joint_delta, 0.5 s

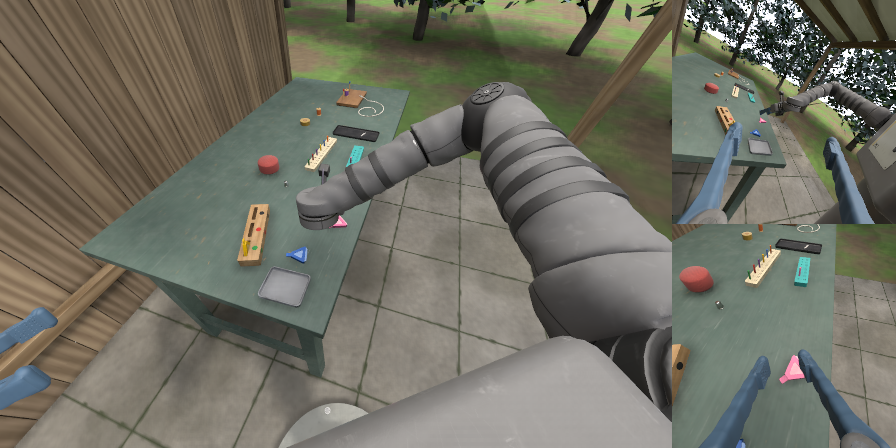R joints 98 24 -127 105 -164 89 85, 631 -177 86, 66 -29 -70, -26 -95 14, 44. L joints -28 29 52 133 -81 94 -61, 307 303 287, 48 -87 -7, -81 -47 36, 124. Camera 95 -24 625, 64 -21 -74, -31 -95 0

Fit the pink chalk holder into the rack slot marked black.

R472398524372557675579500
